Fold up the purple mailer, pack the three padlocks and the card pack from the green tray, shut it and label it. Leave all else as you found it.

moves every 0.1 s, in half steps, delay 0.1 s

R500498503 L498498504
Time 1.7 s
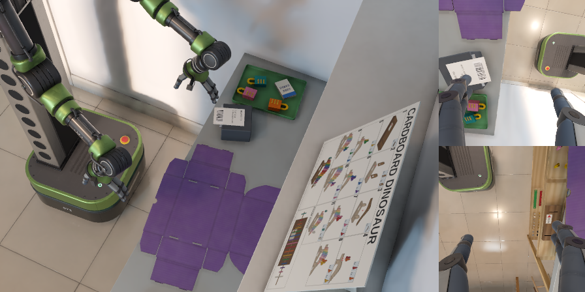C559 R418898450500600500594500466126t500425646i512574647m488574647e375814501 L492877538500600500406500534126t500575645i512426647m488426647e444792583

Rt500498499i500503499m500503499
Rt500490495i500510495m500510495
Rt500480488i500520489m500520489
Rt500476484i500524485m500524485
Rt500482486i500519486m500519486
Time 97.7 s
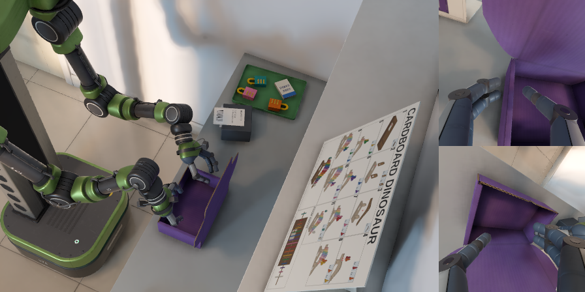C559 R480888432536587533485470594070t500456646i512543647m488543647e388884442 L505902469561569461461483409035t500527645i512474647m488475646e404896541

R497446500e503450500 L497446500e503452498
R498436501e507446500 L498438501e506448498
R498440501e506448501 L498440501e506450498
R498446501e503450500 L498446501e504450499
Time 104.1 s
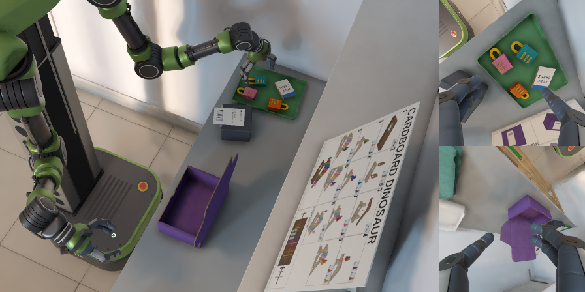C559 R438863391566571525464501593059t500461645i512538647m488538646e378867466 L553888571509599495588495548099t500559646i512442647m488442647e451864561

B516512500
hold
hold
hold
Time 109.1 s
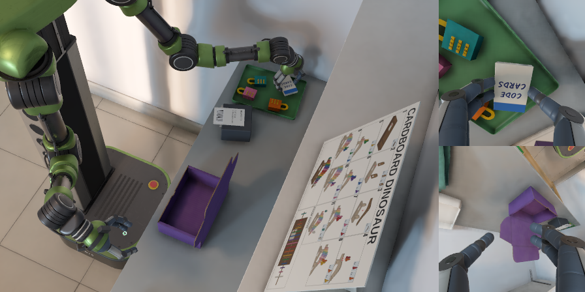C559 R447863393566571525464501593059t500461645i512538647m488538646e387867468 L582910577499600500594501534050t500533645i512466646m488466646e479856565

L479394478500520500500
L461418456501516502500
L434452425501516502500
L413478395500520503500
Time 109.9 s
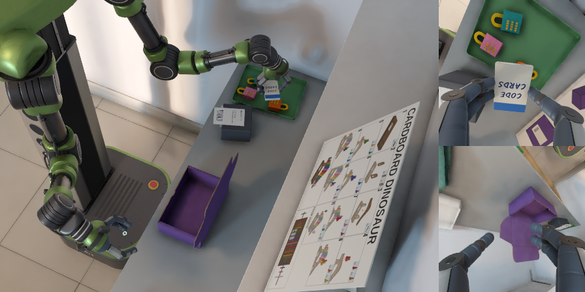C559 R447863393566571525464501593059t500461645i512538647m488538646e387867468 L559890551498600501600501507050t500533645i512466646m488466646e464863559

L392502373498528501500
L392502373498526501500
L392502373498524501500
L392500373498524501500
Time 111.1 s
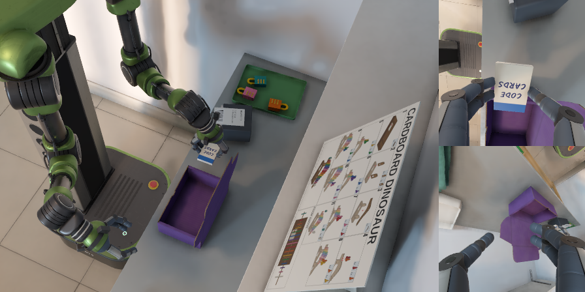C559 R446863393566571525464501593059t500461645i512538647m488538646e387867468 L503891481501600501592500462050t500533645i512466646m488466646e440867554

L447500344498502501500
L455500341
L456498339
L458502345
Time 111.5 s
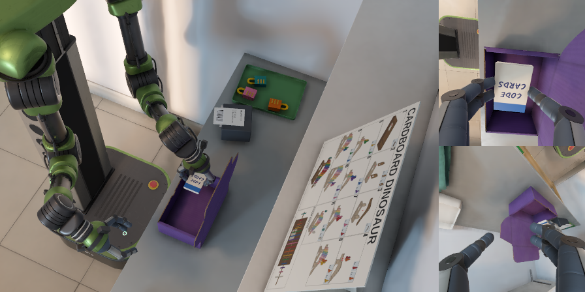C559 R447863393566571525464500593059t500461645i512538647m488538646e387867468 L493891453500600501592500460050t500533645i512466646m488466646e445864538

L466518374
L476542409
L487570450
L495588479
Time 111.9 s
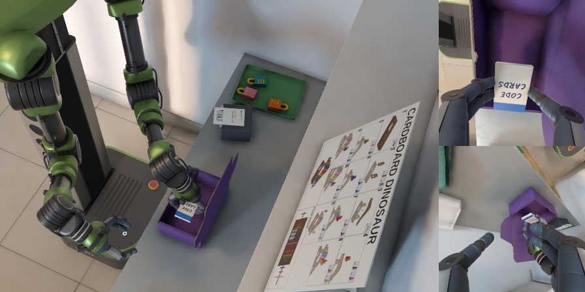C559 R446863392566571525464500593059t500461645i512538647m488538646e387867468 L487896431500600501592500460050t500533645i512466646m488466646e447857520

L498600497
L500598503
L500574503
L500544503
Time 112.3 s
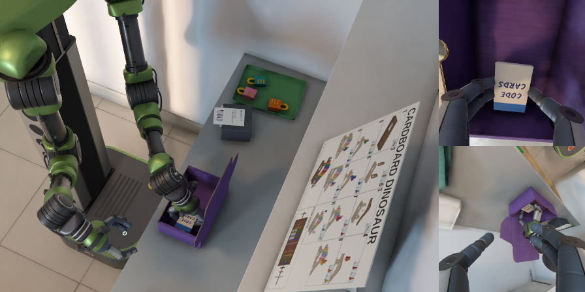C559 R446863393566571525464500593059t500461645i512538647m488538646e387867468 L487913430500600501592500460050t500533645i512466646m488466646e447856519

L500524503
L500518503
hold
L500504503
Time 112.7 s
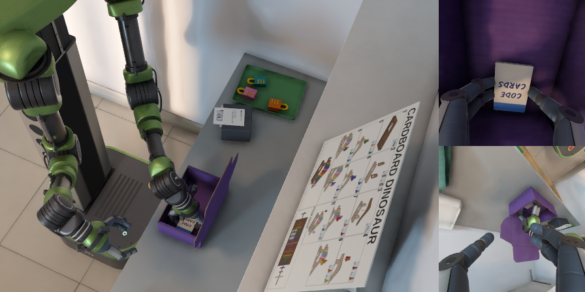C559 R446863392566570525464500593059t500461645i512538647m488538646e387867468 L487918430500600501592500460050t500533645i512466646m488466646e447856519

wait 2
Lt500490498i500510498m500510498
Lt500499500i500500501m500500501
Lt500501500i500498500m500498500
Lt500502500i500497500m500497500
Lt500503500i500496500m500496500
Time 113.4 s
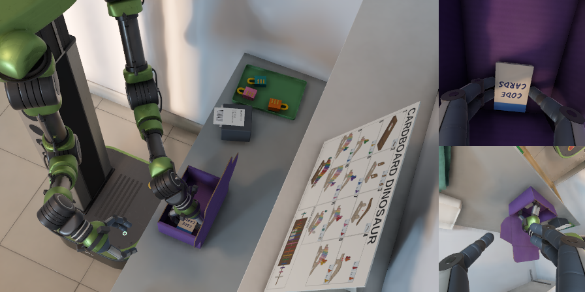C559 R446863393566571525464500593059t500461645i512538647m488538646e387867468 L487918430500600500592500460053t500536645i512465646m488465646e447856519

Lt500505500i500494500m500494500
Lt500505500i500493500m500493500
Li500493500m500493500
Li500495501m500494501
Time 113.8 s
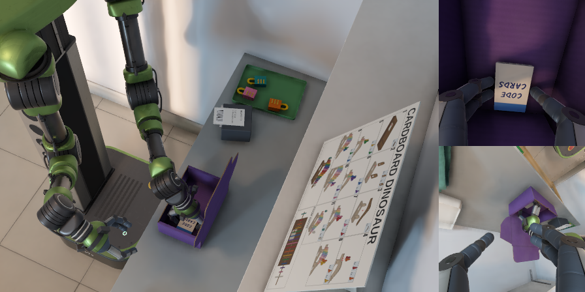C559 R446863393566571525464500593059t500461645i512538647m488538646e387867468 L487919430500600500592500460063t500541645i512460646m488460646e447856519

Lt500501501i500496501
L500478503
L498438501
L500402503i500501500m500502500
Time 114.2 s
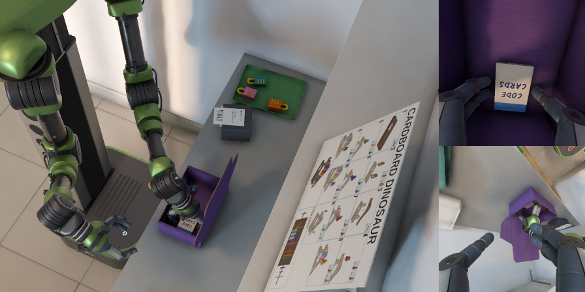C559 R446863393566571525464500593059t500461645i512538647m488538646e387867468 L487918430500600501592501460069t500542646i512457647m488456647e447856520

L500388507i500503500m500503500
L507402530m500503500
L515428566
L524458606
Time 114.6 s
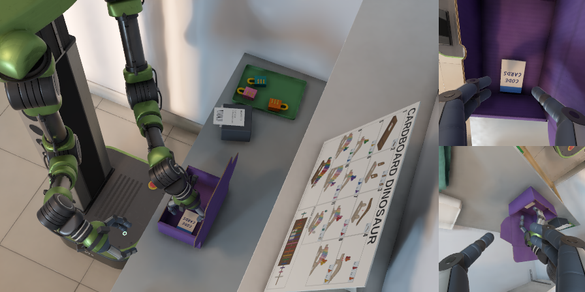C559 R446863392566570525464500593059t500461645i512538647m488538646e387867468 L488900431500600500592500460067t500542646i512458647m488458647e447857520

L532480634
L537494651t500495500i500505500m500505500
L537498658
L543500656500488500500t500495500i500505500m500505500
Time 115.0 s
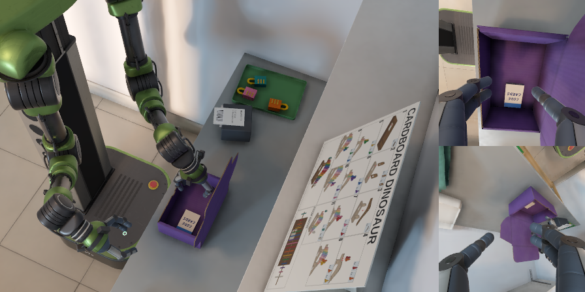C559 R447863393566570525464500593059t500461645i512538647m488538646e387867468 L493895453500600500592500460065t500541646i512460647m488459647e445863537

L551500650501468502500t500497499i500503499
L565500643501450502500t500490498i500508499m500508499
L583500633504442502500t500497500i500502500m500503500
L597500625503438500500t500502501i500499501m500500499
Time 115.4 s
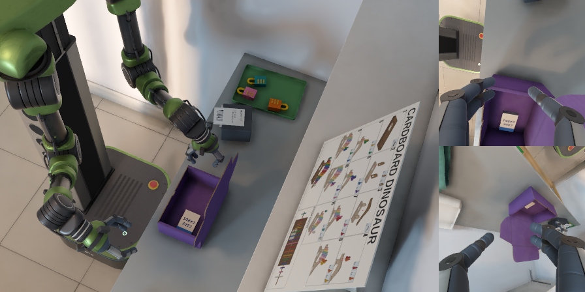C559 R446863393566570525464500593059t500461645i512538647m488538646e387867468 L502895480499600499597501475052t500534645i512466646m488465647e440867553

L605500622503438500500t500504501i500498500m500498500
L609500621503438500500
L611498620503438500500
L612498622502438499500
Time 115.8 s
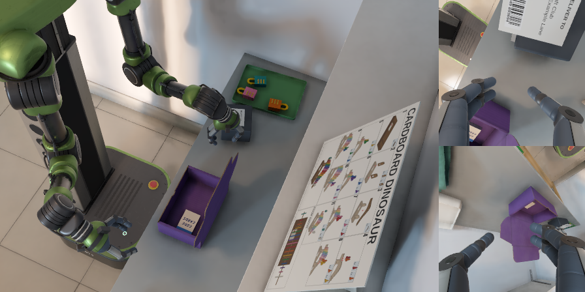C559 R447863393566570525464500593059t500461645i512538647m488538646e387867468 L520895502498600499599502512052t500535646i512466647m488466646e443867555

L611498620502438499500
L612500622502436499500
L611498620503436498500
L611498620503436498500
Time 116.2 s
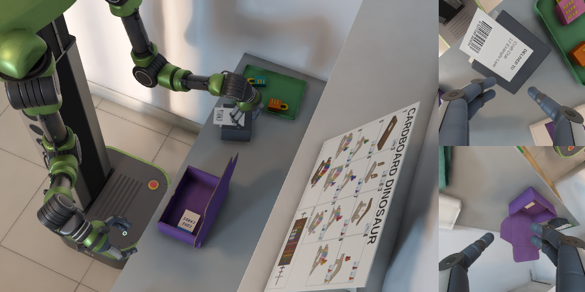C559 R446863393566570525464500593059t500461645i512538647m488538646e387867468 L543895526497600498585503553052t500535646i512466646m488466646e456864553

L611498620503438498500
L607504615503438498500
L596514603503436498500
L573534578503436498500
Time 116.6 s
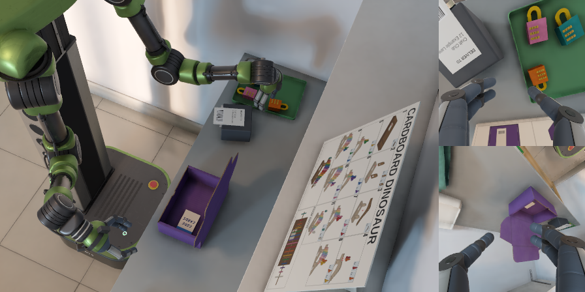C559 R447863393566571525464500593059t500461645i512538647m488538646e387867468 L560895545498600499562502578052t500535646i512466646m488466646e469860553

L543560546504436495500
L518562522504448495500
L505540507
L501514502502488499500
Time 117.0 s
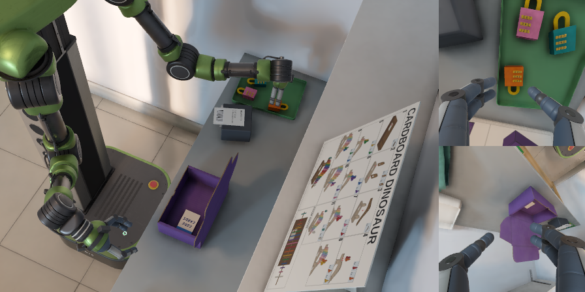C559 R447863393566571525464501593059t500461645i512538647m488538646e387867468 L569904555500600500528501596053t500535646i512466646m488466646e480855554

hold
hold
hold
hold
hold
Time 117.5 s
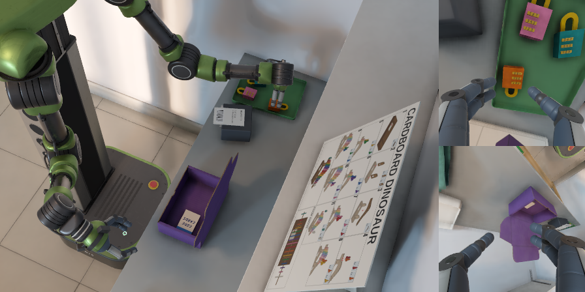C559 R447863393566571525464501593059t500461645i512538647m488538646e387867468 L570906555500600500523500597053t500535646i512466646m488466646e481855554

L500498500
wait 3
L500528503
L501554504
L499558506500498500500
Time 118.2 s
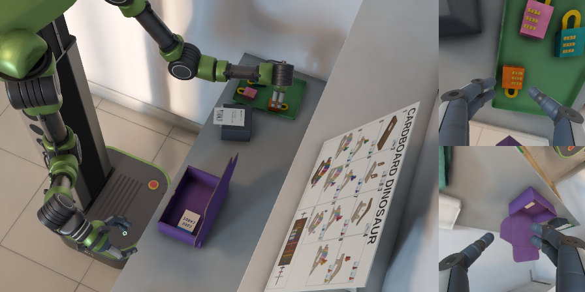C559 R447863393566571525464501593059t500461645i512538647m488538646e387867468 L570909556500600500523500597053t500535646i512466646m488466646e481855554

L501540504
L501520509
L500508514
L502502520i500499500
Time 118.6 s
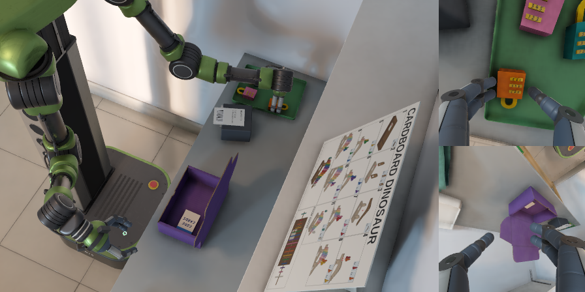C559 R447863393566571525464501593059t500461645i512538647m488538646e387867468 L571916557500600500522500597052t500535646i512466646m488466646e482854554

L502502520
L500508514
L500514507
L500512503
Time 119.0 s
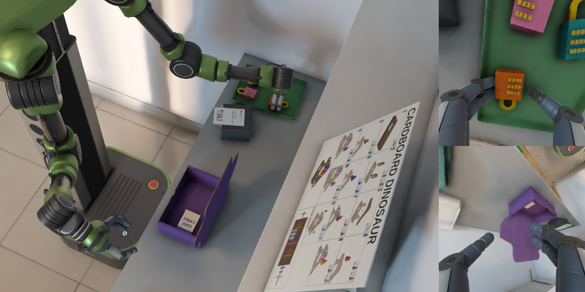C559 R447863393566571525464501593059t500461645i512538647m488538646e387867468 L571917560500600500522500597053t500535646i512465646m488466646e482854555

L498506501
hold
Lt500496500i500504500m500504500
Lt500488500i500512500m500512500
Lt500488500
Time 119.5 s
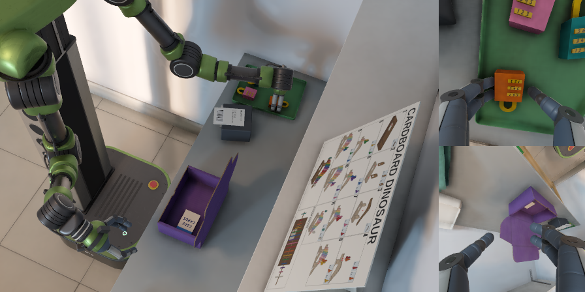C559 R446863393566571525464501593059t500461645i512538647m488538646e387867468 L571918560500600500522500597052t500535646i512466646m488466646e482854555

Lt500498499i500501500m500501500
Lt500492497i500504499m500504499
Lt500483494i500510497m500510497
Lt500478493i500515496m500515496
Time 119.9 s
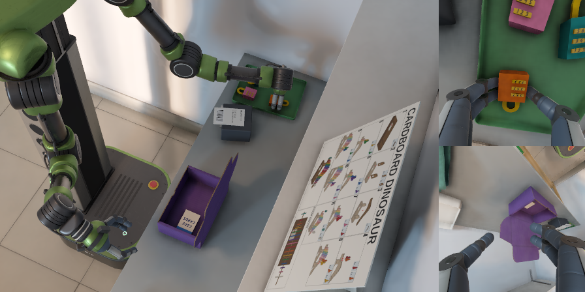C559 R447863393566571525464501593059t500461645i512538647m488538646e387867468 L571918560500600500522500597039t500529645i512472646m488473646e482854555

hold
Li500517496m500517496
Lm500517495
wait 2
L498460501498520501500
L498418501497540502500
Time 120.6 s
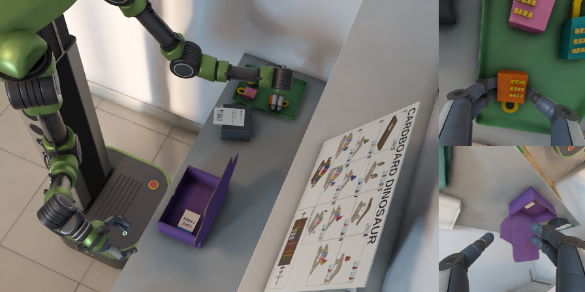C559 R447863393566571525464501593059t500461645i512538647m488538646e387867468 L571918560500600500523500597036t500526644i512473646m488473646e482854555

L498384501497552502500
L492382496497556502500
L479398481497556502500
L463420458497556502500
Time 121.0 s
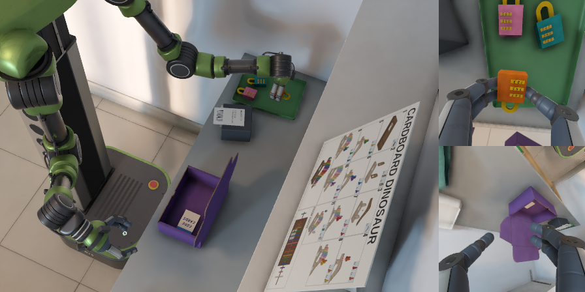C559 R447863393566571525464501593059t500461645i512538647m488538646e387867468 L571902560498600498548502588036t500526644i512473646m488473646e478856556

L433452427497556502500
L411476399498556501500
L395494384498556501500
L388498378498556501500
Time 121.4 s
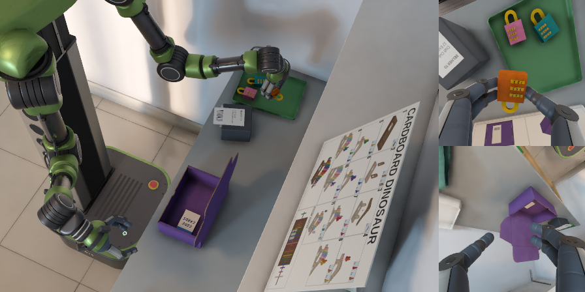C559 R447863393566571525464500593059t500461645i512538647m488538646e387867468 L561891548497600498576504565036t500526644i512473646m488473646e469861555

L388500378498556501500
L388500378498556501500
L390502377498556501500
L390502377498556501500
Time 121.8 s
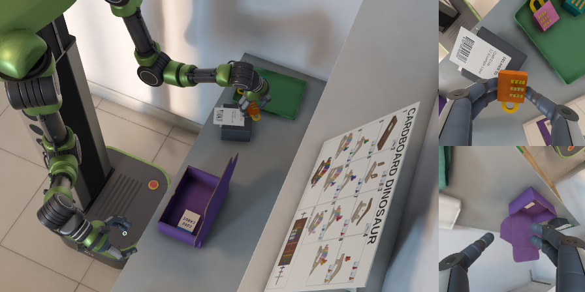C559 R446863393566571525464500593059t500461645i512538647m488538646e387867468 L539891523496600500595504531036t500526644i512473646m488473646e450866554

L390502377497554500500
L390500377497554500500
L388500378499554498500
L390500377499556498500
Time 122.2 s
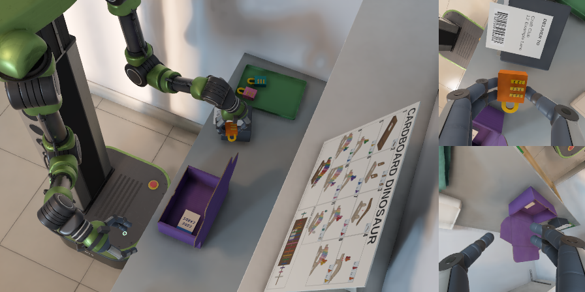C559 R447863393566571525464500593059t500461645i512538647m488538646e387867468 L521891504497600501600503501036t500526644i512473646m488473646e444867554

L401500372498556497500
L416502366496552498500
L441502355496534498500
L463504352497516500500
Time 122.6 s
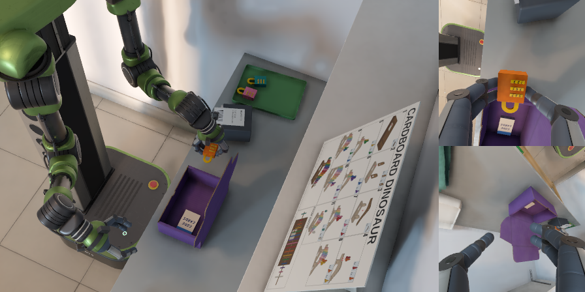C559 R446863393566571525464501593059t500461645i512538647m488538646e387867468 L502891478500600501593500464036t500526644i512473646m488473646e442866549

L481522374
L490544407
L494570447
L496588478
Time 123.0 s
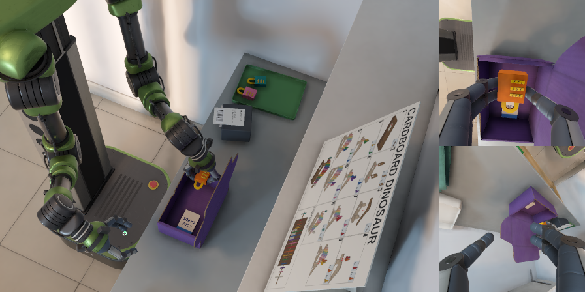C559 R447863392566571525464500593059t500461645i512538647m488538646e387867468 L498896457500600501592500460036t500526644i512473646m488473646e446864538

L500598497t500481494i500517494
L500598503
L501572502
L500546503
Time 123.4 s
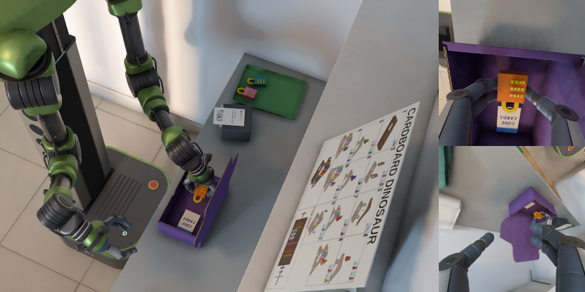C559 R446863393566571525464501593059t500461645i512538647m488538646e387867468 L498911455500600501592500460036t500526644i512473646m488473646e445864539

L500526503
L498518504
L500510503
hold
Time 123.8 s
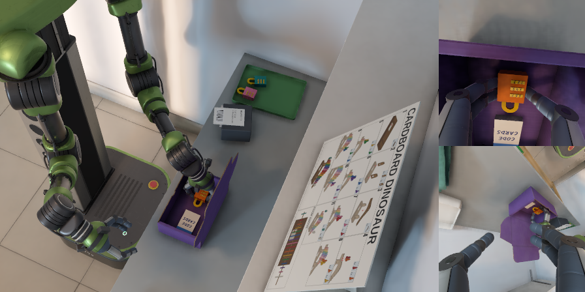C559 R446863392566571525464500593059t500461645i512538647m488538646e387867468 L498918455500600500592500460036t500526644i512473646m488473646e445864540

hold
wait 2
Lt500490498i500509498m500509498
Lt500501500i500501500m500501500
Lt500501500i500499500m500498500
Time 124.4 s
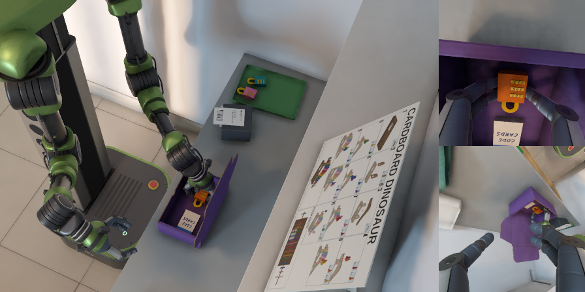C559 R446863393566571525464500593059t500461645i512538647m488538646e387867468 L498919455500600500592500460037t500527645i512473646m488473646e445864540

Lt500502500i500497500m500497500
Lt500502500i500496500m500496500
Lt500505500i500495500m500495500
Lt500506500i500494500m500494500
Lt500504500i500495500m500494500
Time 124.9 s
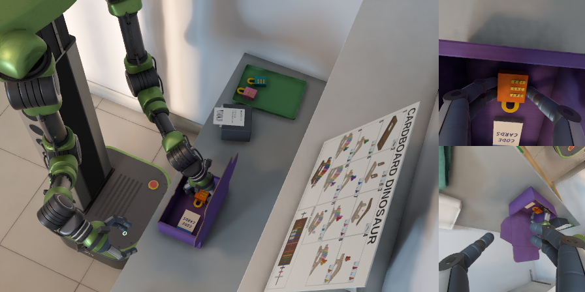C559 R446863393566571525464500593059t500461645i512538647m488538646e387867468 L498919455500600500592500460047t500532645i512468646m488469646e445864540

Li500496501m500495501
Li500497501
L498478501
L498438501
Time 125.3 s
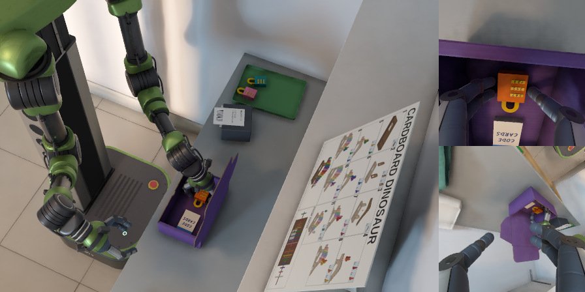C559 R446863393566571525464500593059t500461645i512538647m488538646e387867468 L498918455500600500592500460053t500535645i512465646m488464646e445864540

L500402503i500501500m500501500
L499388508i500502500m500502500
L500402534
L504428574m500502500
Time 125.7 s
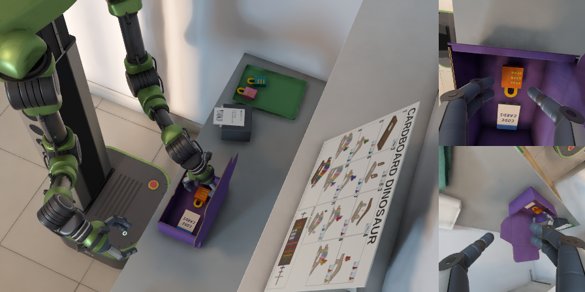C559 R446863393566570525464500593059t500461645i512538647m488538646e387867468 L498905455500600500592500460054t500535645i512464647m488464647e445864539

L510460613501490502500
L518482642501470502500
L533494653502450503500t500501501
L549498654502440503500
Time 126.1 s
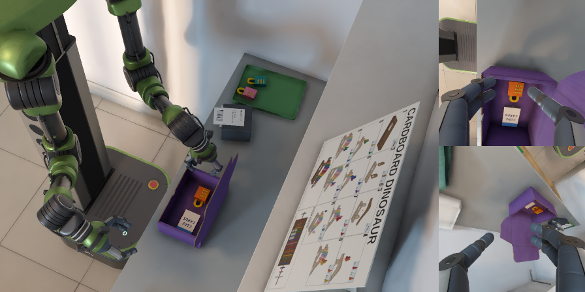C559 R446863393566570525464500593059t500461645i512538647m488538646e387867468 L500895472500600500594500466053t500535645i512465647m488465647e442866549

L563500649502438503500
L572500648502438503500
L574500648501438502500
L577500649503438500500
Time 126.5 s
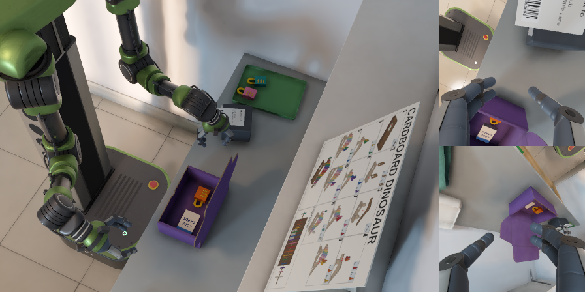C559 R447863393566570525464500593059t500461645i512538647m488538646e387867468 L510895500497600500600503503054t500536646i512465647m488466647e438867558

L577500649503438500500
L577500649503438500500
L576500647503436500500
L577500649503436498500
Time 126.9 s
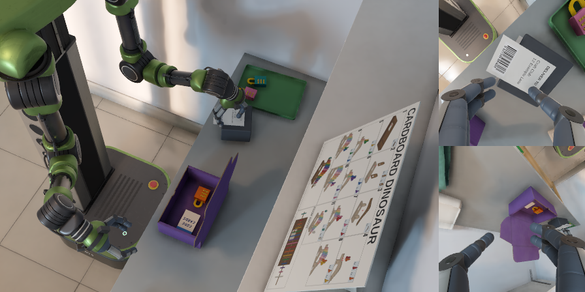C559 R446863393566570525464500593059t500461645i512538647m488538646e387867468 L524895526496600498591504540054t500536646i512465647m488466647e439867559

L577500649503436498500
L577500649503436498500
L577500649504436499500
L579500648503436498500
